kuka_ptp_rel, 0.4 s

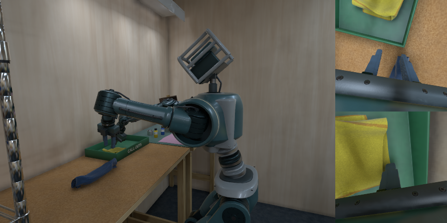R joints 91 7 -113 46 -92 53 -47, 700 -86 23, 46 2 -89, 89 3 46, 0. L joints 108 28 -113 83 -73 62 141, 561 99 105, 18 -20 -96, -98 -3 -18, 40. Torso joints 350. Base. Camera -174 912 434, 42 -89 -14, -90 -43 -2

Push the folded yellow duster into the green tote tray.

R: PTP_REL {A1 -2.60, A2 6.29, A3 6.50, A4 2.58, A5 6.11, A6 -5.28, A7 -10.60}
L: PTP_REL {A1 -3.96, A2 -4.62, A3 1.80, A4 -6.99, A5 -4.16, A6 -9.02, A7 -2.15}
L: GRIP(21.8)
